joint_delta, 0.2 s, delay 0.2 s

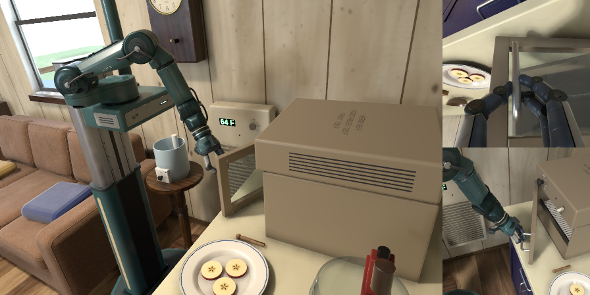R joints 94 -122 63 98 -103 26 55, 468 -28 1045, 55 -19 -82, 33 95 0, 0, tips 0 -8 122, 10 9 123, -10 -1 120. Torso joints 936. Camera 899 -704 1526, -48 76 -44, 87 49 -10

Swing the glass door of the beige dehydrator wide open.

R227513463632746607666500t500518490i500482491m500495497
